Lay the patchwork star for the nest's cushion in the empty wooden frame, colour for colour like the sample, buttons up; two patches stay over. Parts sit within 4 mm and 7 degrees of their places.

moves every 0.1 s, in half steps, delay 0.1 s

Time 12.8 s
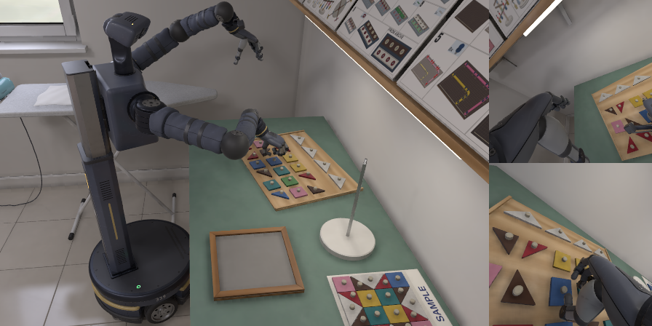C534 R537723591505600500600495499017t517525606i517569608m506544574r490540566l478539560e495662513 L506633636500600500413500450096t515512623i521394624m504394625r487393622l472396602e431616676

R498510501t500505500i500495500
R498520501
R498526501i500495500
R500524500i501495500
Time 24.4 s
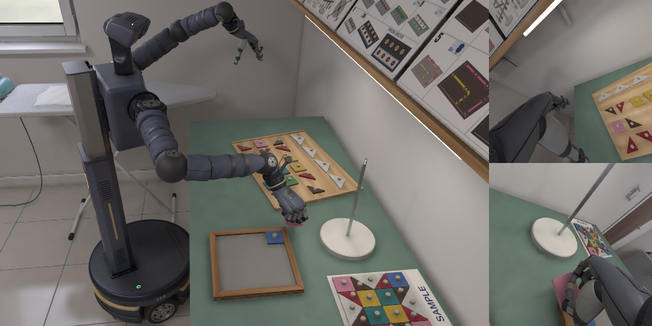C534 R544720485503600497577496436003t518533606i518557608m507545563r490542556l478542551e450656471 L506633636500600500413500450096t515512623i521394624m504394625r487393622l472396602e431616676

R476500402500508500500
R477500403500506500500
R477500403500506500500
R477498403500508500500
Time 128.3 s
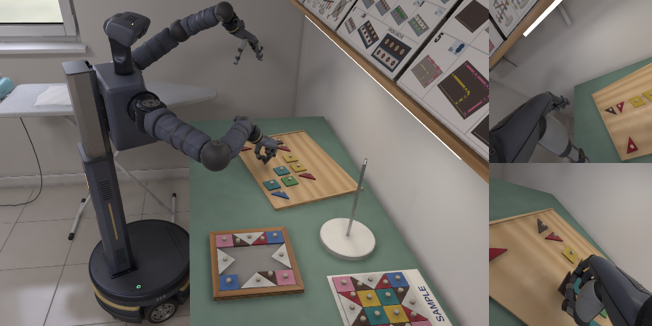C534 R527720579504600502589495545003t518534606i518558608m507545563r490542556l479541551e481659492 L506633636500600500413500450096t515512623i521394624m504394625r487393622l472396602e431616676

R500500394498504501500
R499500392500504500500
R499500392500504500500
R499500392500504500500
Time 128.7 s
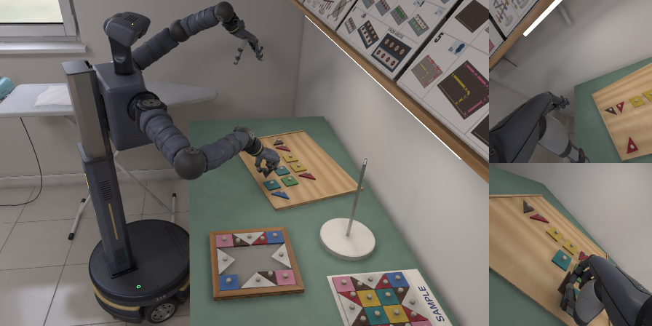C534 R527720555504600502590495542003t518534606i518558608m507545563r490542556l478541551e463657478 L506633636500600500413500450096t515512623i521394624m504394625r487393622l472396602e431616676

R499500392500504500500e422496465
R500500394498506501500
R500500394
R499500392500504500500
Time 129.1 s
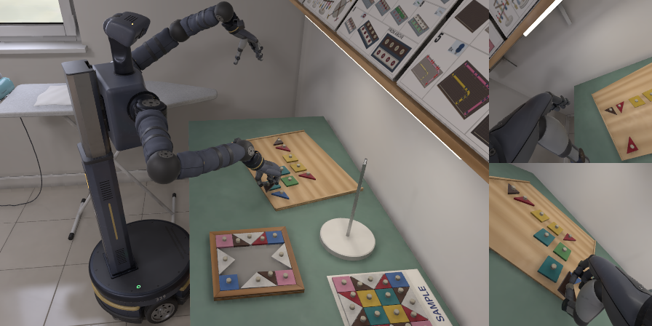C534 R527720532504600501592496539003t518534606i518558608m507545563r490542556l478541551e446656470 L506633636500600500413500450096t515512623i521394624m504394625r487393622l472396602e431616676

R499498392500504500500
R499500392500504500500e447496491
R500500394500504500500e458502494
R499500392500504500500e465504496
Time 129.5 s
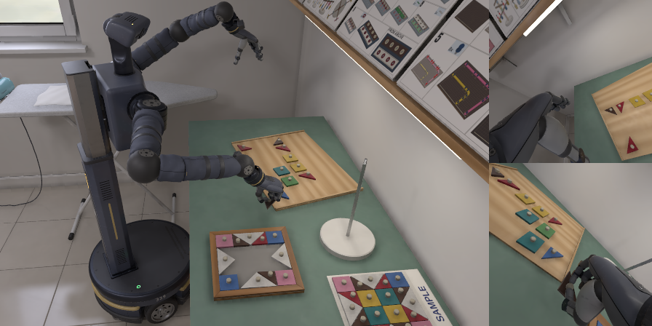C534 R527720509504600502593496537003t518534606i518558608m507545563r490542556l478541551e433653467 L506633636500600500413500450096t515512623i521394624m504394625r487393622l472396602e431616676

R500498391500504500500e468506496
R499500392500504500500e476516497
R500500394497504500500
R499502395497504500500
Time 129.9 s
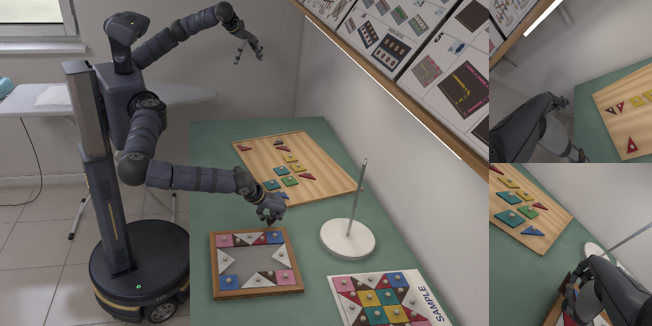C534 R527720486504600502594495534003t518534606i518558608m507545563r490542556l478541551e426655466 L506633636500600500413500450096t515512623i521394624m504394625r487393622l472396602e431616676

R499504405500504500500
R498508422500504500500
R499514448
R499518469
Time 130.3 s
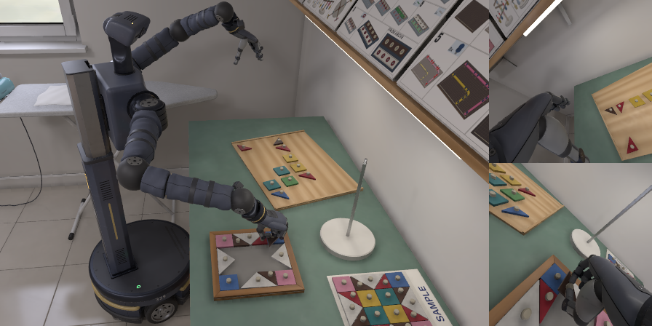C534 R527721467504600502595495531003t518534606i518558608m507545563r490542556l478541551e426659466 L506633636500600500413500450096t515512623i521394624m504394625r487393622l472396602e431616676

R501518486
R500514494
R500508497
R500502500
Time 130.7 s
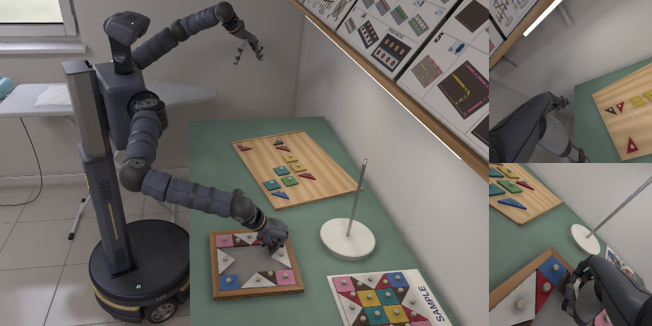C534 R527725464504600501595496531003t518534606i518558608m507545563r490542556l478541551e427661466 L506633636500600500413500450096t515512623i521394624m504394625r487393622l472396602e431616676

hold
hold
R500500500500502500500
R500504500
R500508500
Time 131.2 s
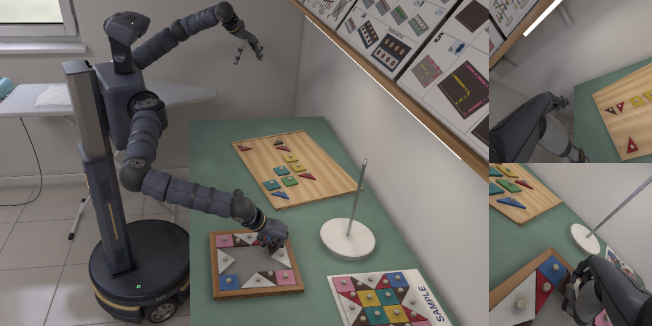C534 R527725464504600501595495530003t518534606i518558608m507545563r490542556l478541551e427661466 L506633636500600500413500450096t515512623i521394624m504394625r487393622l472396602e431616676

R501510502
R501510502
R500510500
R503508500500498500500
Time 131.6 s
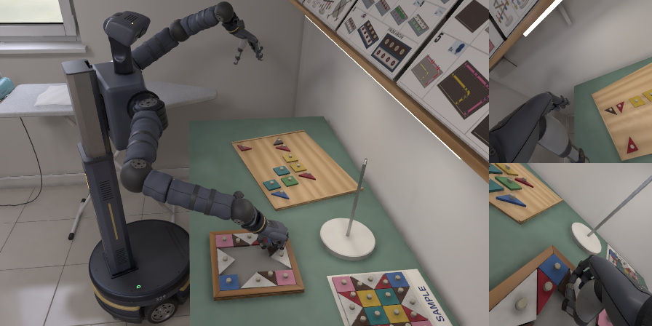C534 R527727464504600501595496530003t518534606i518558608m507545563r490542556l478541551e427661466 L506633636500600500413500450096t515512623i521394624m504394625r487393622l472396602e431616676

R505504503
R507502505
R507502505
R505502503500498500500
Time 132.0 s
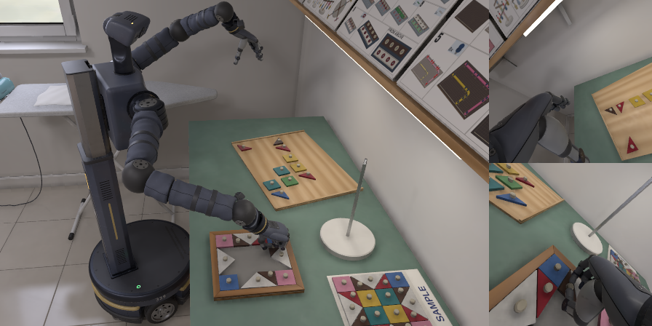C534 R528728464504600501595496531003t518534606i518558608m507545563r490542556l478541551e429662467 L506633636500600500413500450096t515512623i521394624m504394625r487393622l472396602e431616676

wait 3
R500500500t500502499i501497498r500501500
Rt499500500i500499500r500500499
R500498500t500498500i500501500r500499500
R500496500t500496501i499503500r500499500
R500490500t500496501i499504500
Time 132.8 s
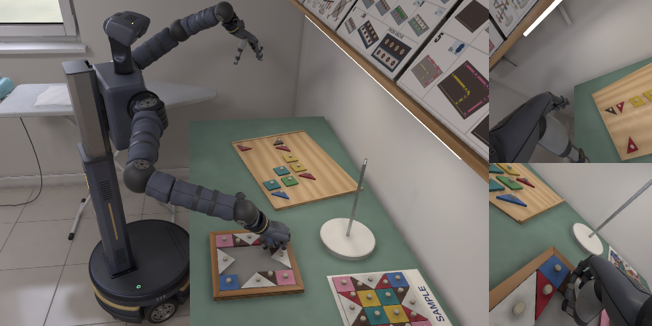C534 R529728465504600502595496532004t518533606i518559608m507545563r490542556l478541551e429662467 L506633636500600500413500450096t515512623i521394624m504394625r487393622l472396602e431616676

R500482500t500494501i499507500m500499503r500500502l500499502
R501476504t500497499m500499506r500499504
R505474514500502500500m500499507l500499505
R514480538500506500500m500500506r500500506l500499503
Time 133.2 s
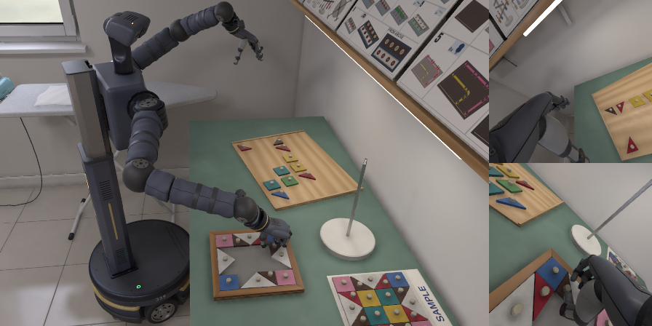C534 R529725465504600502595495532013t518527607i517565608m507544566r490541558l478540553e429661467 L506633636500600500413500450096t515512623i521394624m504394625r487393622l472396602e431616676

R524488561500510500500m500500505
R533496580500516500500r500500504l501500502e522476504
R538498592500520500500e536478505
R540498598500524500500r500500502e543480507
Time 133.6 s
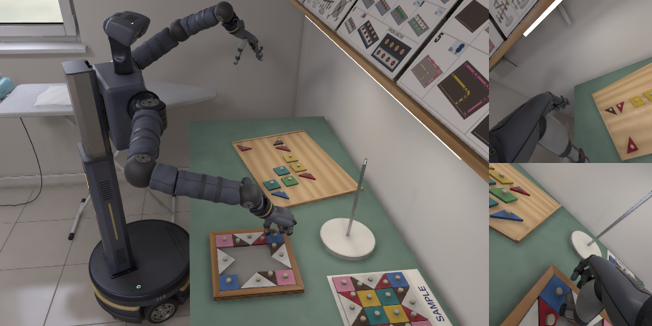C534 R534722477504600501597496525013t518527606i517567608m507543573r490540564l478539556e432656467 L506633636500600500413500450096t515512623i521394624m504394625r487393622l472396602e431616676

R539500599500524500500l500500502
R539500599500524500500
R539500596500524500500
R540498598502524499500
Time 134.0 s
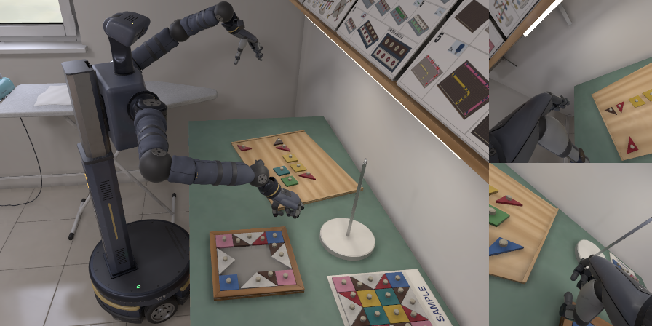C534 R542722498504600500600496508013t518527606i517567608m507543574r490540566l479539559e443654469 L506633636500600500413500450096t515512623i521394624m504394625r487393622l472396602e431616676

R540500598502524499500
R540498598500526500500
R540498598500526500500
R539500596499524498500
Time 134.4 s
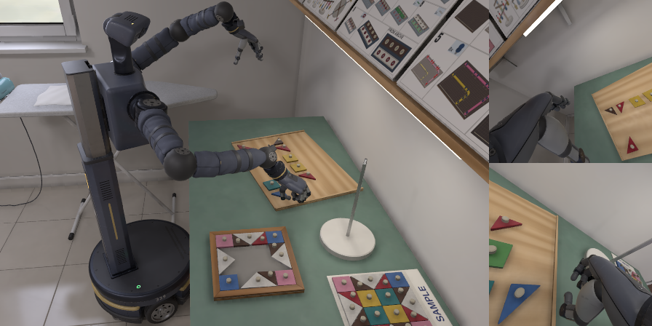C534 R550722518504600500599496490013t518527606i517567608m507543574r490540566l479539559e459656475 L506633636500600500413500450096t515512623i521394624m504394625r487393622l472396602e431616676

R539500596499524498500
R539500596500524500500
R539500596500522500500
R540500598500522500500e579508588
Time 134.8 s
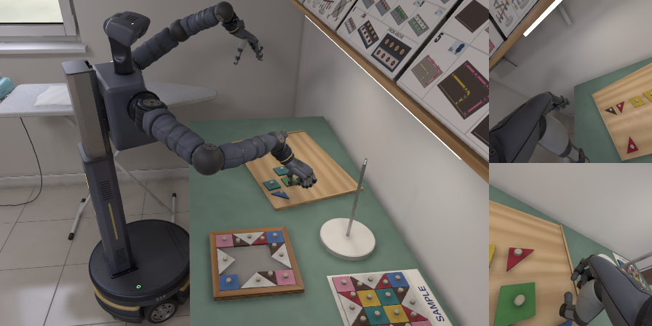C534 R559722539504600499596496472013t518527606i517567608m507543574r490540566l479539559e478660489 L506633636500600500413500450096t515512623i521394624m504394625r487393622l472396602e431616676

R539502596500524500500
R534508585500522500500
R526516570500516500500
R517514547499512498500
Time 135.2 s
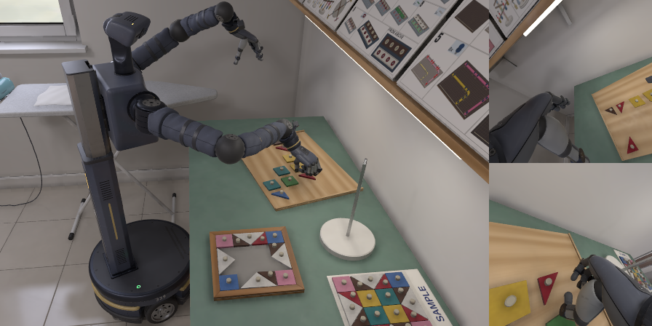C534 R567723559504600498590496457013t518527606i517567608m507543574r490540566l479539559e492662508 L506633636500600500413500450096t515512623i521394624m504394625r487393622l472396602e431616676

R510508526499508498500
R504504510500504500500
hold
R500500500
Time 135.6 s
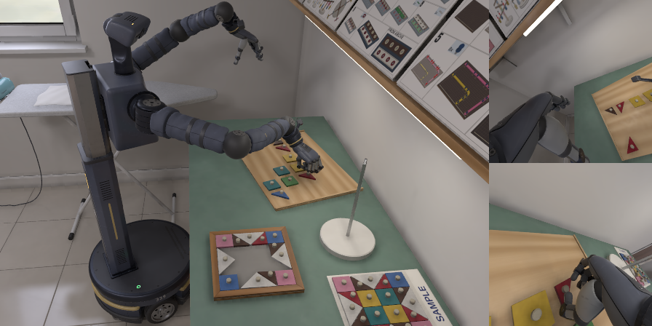C534 R569725566504600498587496451013t518527606i517567608m507543574r490540566l479539559e497664516 L506633636500600500413500450096t515512623i521394624m504394625r487393622l472396602e431616676

hold
R500502500t500504500i501495499
R500512500t500505500
R500524500i501495500
R498522501i500495500
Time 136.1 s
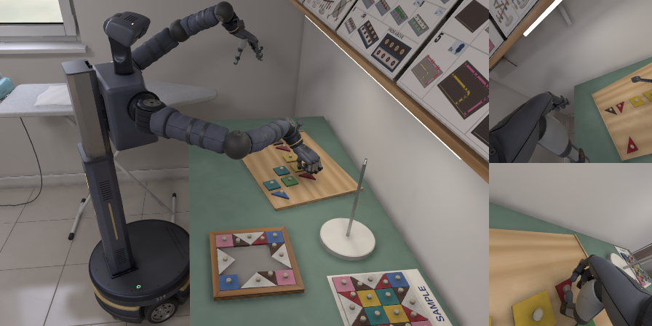C534 R570727566504600498587496451008t518531606i518562607m507543574r490540566l479539559e497664516 L506633636500600500413500450096t515512623i521394624m504394625r487393622l472396602e431616676

R498512501t499502500i500495500
Rt500502500i501495500
Rt500499500i500499500
Rt500501499i500498498m500500499r500500499
Rt501504498i501496497m500500497r500500497l501500497
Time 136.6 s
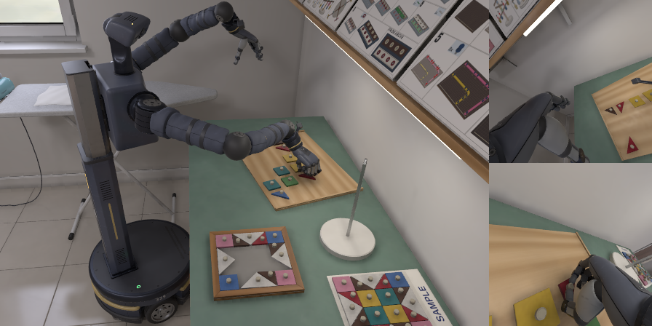C534 R569729566504600498587496451004t518532606i519558608m507543574r490540566l479539559e497666517 L506633636500600500413500450096t515512623i521394624m504394625r487393622l472396602e431616676

Rt501505498i501495497
R500498500t500505498i501494498m500500497r500500497
R500490500t500505498m500500497r500500497l500500498
R499478498m500500497l500500498
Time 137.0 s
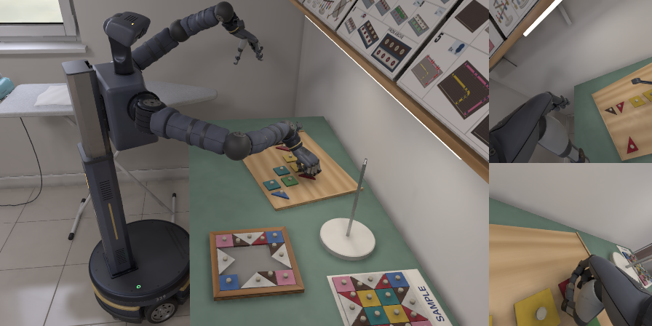C534 R569729566504600498587496451003t518533606i518558607m507543571r490540563l479539556e497666517 L506633636500600500413500450096t515512623i521394624m504394625r487393622l472396602e431616676

R498468494i501493497m500500497r500500497l500501498
R495464488e495482486
R484468469500496500500m500500497r500501497l500501498e484482463
R472474447500488500500e468480435
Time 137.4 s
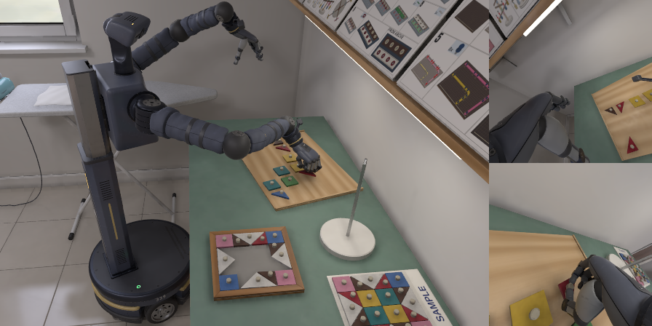C534 R569723565504600498587496451002t518533606i518558608m507544567r490540560l479540554e496663515 L506633636500600500413500450096t515512623i521394624m504394625r487393622l472396602e431616676

R463484424500480500500m500500497r500501498l500501498
R454494410500476500500
R451500405500474500500m500501498r500501498
R451500405501472502500
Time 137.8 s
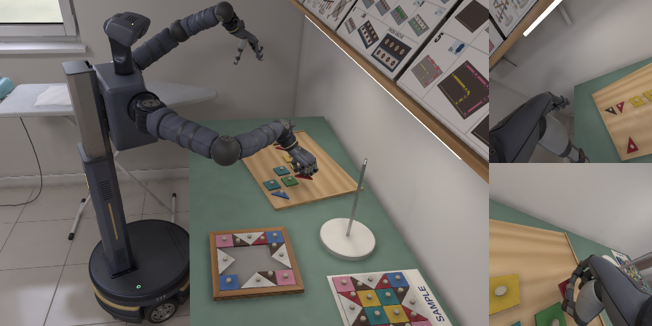C534 R562720550505600498593495462002t518533606i518558608m507544564r490541557l478541552e486660498 L506633636500600500413500450096t515512623i521394624m504394625r487393622l472396602e431616676

R451500405501472502500
R451500405500474500500m500501500r499501499l500500499
R451500405500474500500
R453498406500472500500
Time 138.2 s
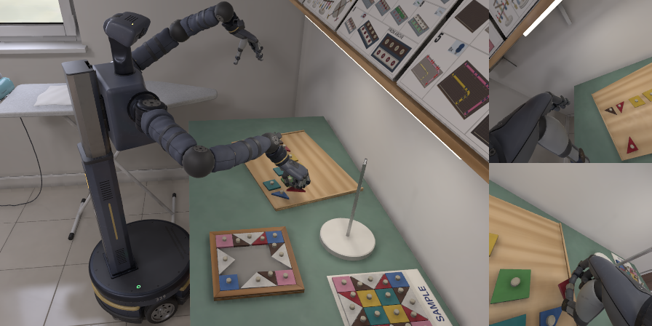C534 R551720530505600499598495482003t518533606i518558608m507545563r490542556l478541551e466658480 L506633636500600500413500450096t515512623i521394624m504394625r487393622l472396602e431616676

R453498406501472502500
R453500403501474502500e409490465
R453500403500474500500
R451500405500472500500
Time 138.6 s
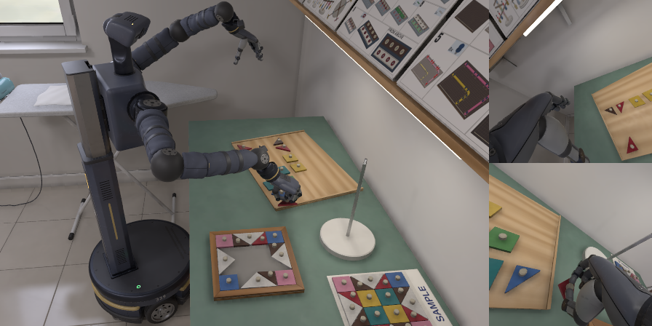C534 R541720509504600500600496502003t518533606i518558608m507545563r490543556l478541551e446654470 L506633636500600500413500450096t515512623i521394624m504394625r487393622l472396602e431616676

R451500405500472500500
R453500403500472500500e437498491
R453500403500472500500e441518493
R451500405498472501500e448532495
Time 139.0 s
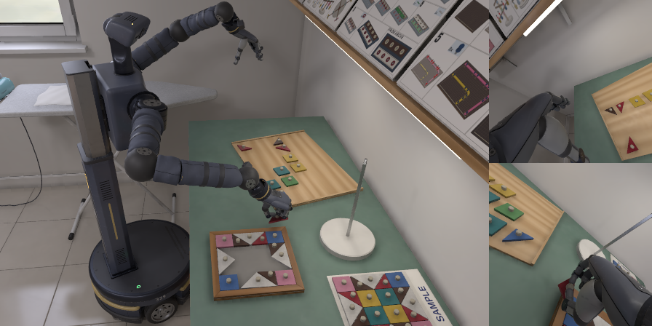C534 R531720488504600501597495522003t518533606i518558608m507545563r490543556l478541551e430652467 L506633636500600500413500450096t515512623i521394624m504394625r487393622l472396602e431616676

R453500406500472500500e459538499
R451500407500472500500e469542501
R453500406500472500500
R453500406498472501500
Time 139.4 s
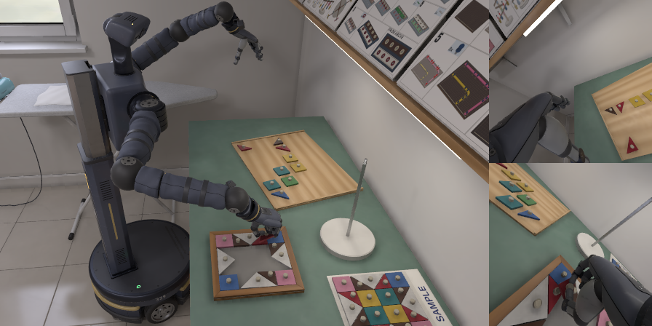C534 R521720468505600502591495541003t518533606i518558608m507545563r490543556l478541551e421660466 L506633636500600500413500450096t515512623i521394624m504394625r487393622l472396602e431616676

R454500405498472501500
R454500408498472501500
R458504415500476500500
R465508430500480500500
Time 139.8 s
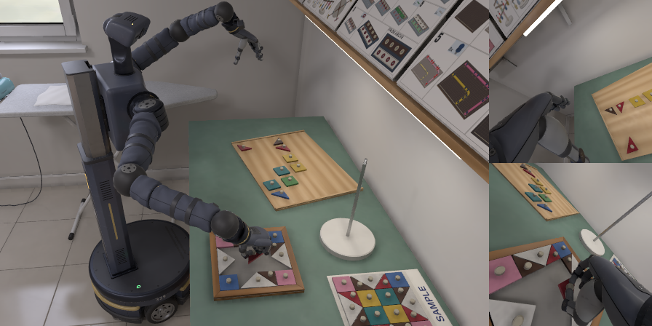C534 R511720447504600503581495558003t518533606i518558608m507545563r490543556l478541551e423665466 L506633636500600500413500450096t515512623i521394624m504394625r487393622l472396602e431616676

R476514452498486501500
R486518472497490503500
R494518487498494501500
R498514494
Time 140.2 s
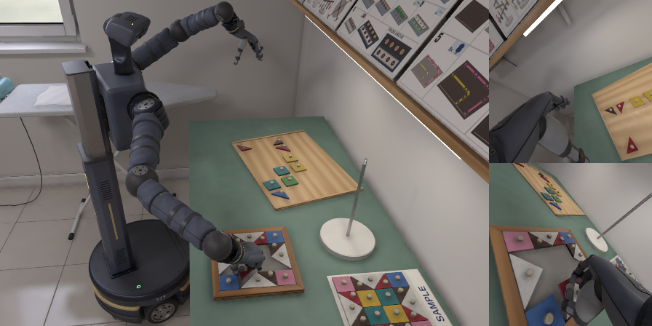C534 R505723436504600503574495567003t518533606i518558608m507545563r490543556l478541551e431667467 L506633636500600500413500450096t515512623i521394624m504394625r487393622l472396602e431616676

R499508498
hold
hold
hold
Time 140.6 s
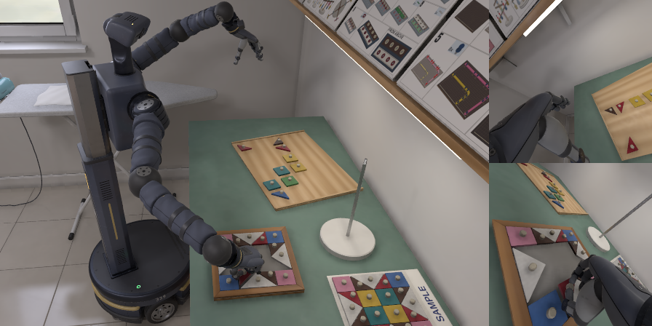C534 R505725435503600503573495568003t518533606i518558608m507545563r490543556l478541551e432668467 L506633636500600500413500450096t515512623i521394624m504394625r487393622l472396602e431616676

R500500500
R498504501500498500500
R498508501
R500510500
R500510500
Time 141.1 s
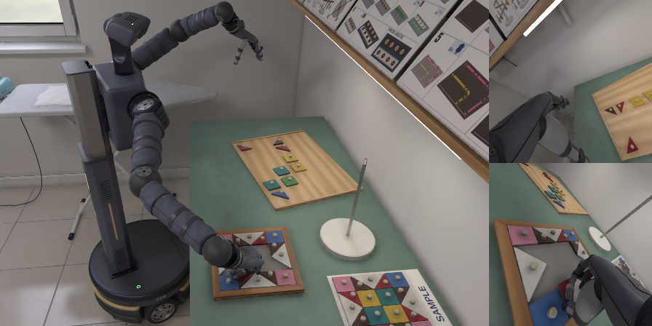C534 R505726435503600503572495569003t518533606i518558608m507545563r490543556l478541551e432668468 L506633636500600500413500450096t515512623i521394624m504394625r487393622l472396602e431616676

R500510500
R499508496
R498504494
R499502493
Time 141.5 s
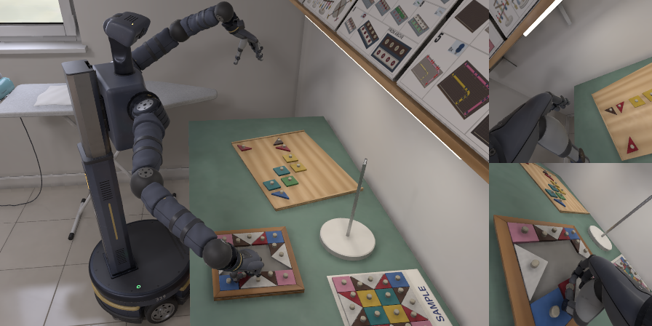C534 R505728435503600503572495569003t518533606i518558608m507545563r490543556l478541551e433669468 L506633636500600500413500450096t515512623i521394624m504394625r487393622l472396602e431616676

R499502493
hold
hold
hold
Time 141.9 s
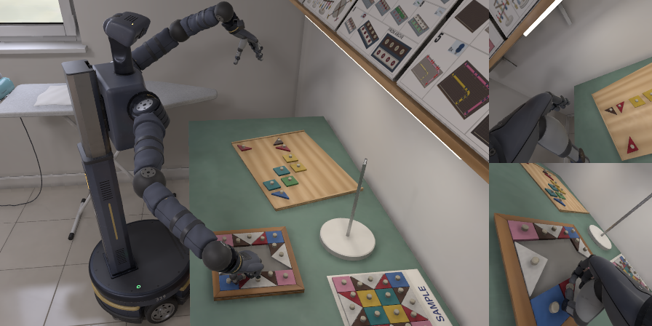C534 R505728434503600503572495569003t518534606i518558608m507545563r490543556l478541551e435669468 L506633636500600500413500450096t515512623i521394624m504394625r487393622l472396602e431616676

Rt500502499i501496498
R499500498t500499500i500499500
Rt500498500i500501500
R500496500t500497500i500503500
R500490500t500496501i499504500
R501482502500498500500t500494501i499508499m500499503r500499502l500499501
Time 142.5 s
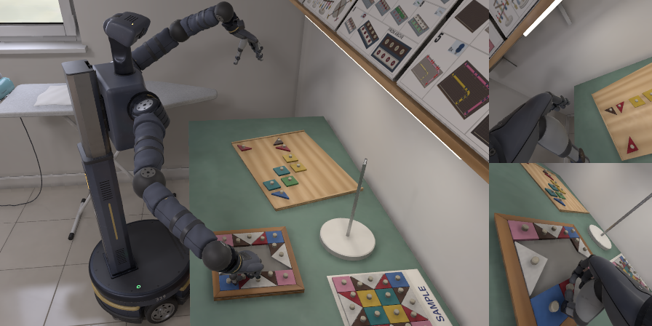C534 R505727434503600503573496569007t518531606i518560608m507545563r490543556l478541551e435669468 L506633636500600500413500450096t515512623i521394624m504394625r487393622l472396602e431616676

R501476507t499497500m500499506r500498506l501498505
R503474516r500499504l501499504
R507480539i500501500m499500506r500499503l501498504
R513488563500498500500m499500505r500499505l500499504
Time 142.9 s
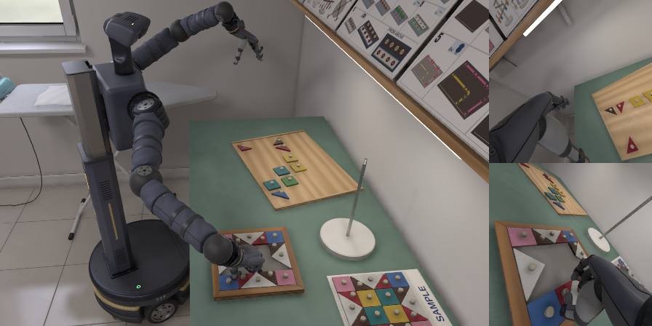C534 R505723436503600503572496569014t517527607i517567607m507544568r490541560l478540555e433667468 L506633636500600500413500450096t515512623i521394624m504394625r487393622l472396602e431616676

R517494586500496500500m500499505
R520496599502494499500r500501503l500501503
R523498605502494499500r500500502
R521500604500494500500r500500501l501500501
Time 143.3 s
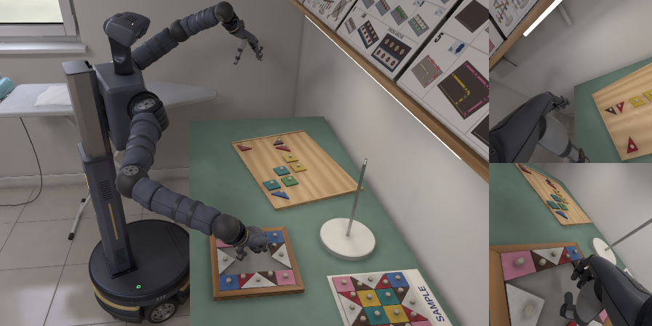C534 R509722455503600503570496572013t517527607i517567608m506543574r490540565l478539559e424667467 L506633636500600500413500450096t515512623i521394624m504394625r487393622l472396602e431616676

R520500605500494500500
R520500605502494499500
R523500605502492499500
R523500605502492499500
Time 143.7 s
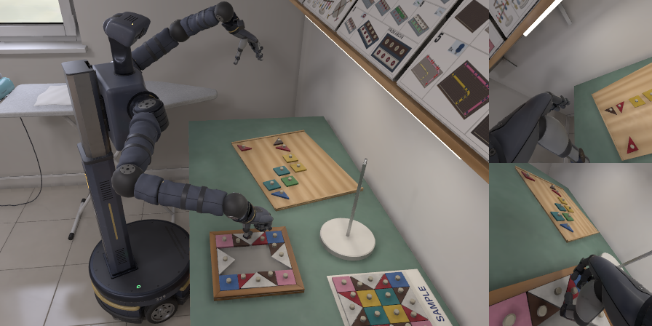C534 R513722477503600503566496575013t517527607i517567608m507543574r490540566l479539560e421666466 L506633636500600500413500450096t515512623i521394624m504394625r487393622l472396602e431616676

R523500605501494502500
R521498604500494500500
R521498604502494499500
R523498605502494499500
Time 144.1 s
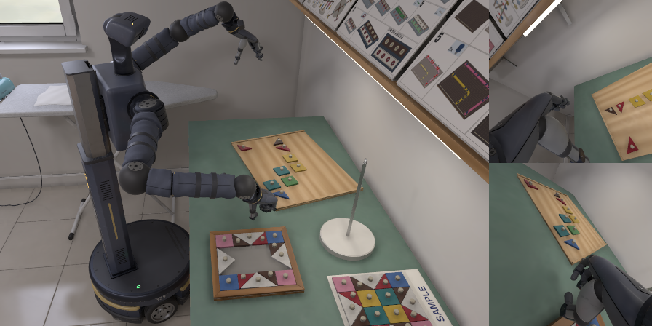C534 R518722500503600503562496578013t517527607i517567608m507543574r490540566l479539560e426663466 L506633636500600500413500450096t515512623i521394624m504394625r487393622l472396602e431616676

R521500606500494500500
R521500604500494500500
R521500604502494499500
R523498605502492499500
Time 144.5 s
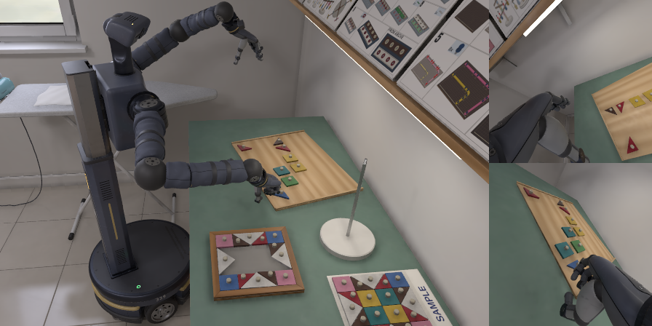C534 R523722522502600503559496581013t517527607i517567608m507543574r490540566l479539560e437660468 L506633636500600500413500450096t515512623i521394624m504394625r487393622l472396602e431616676

R521498604500492500500
R521500604500494500500
R523500605502494499500
R521498606502494499500
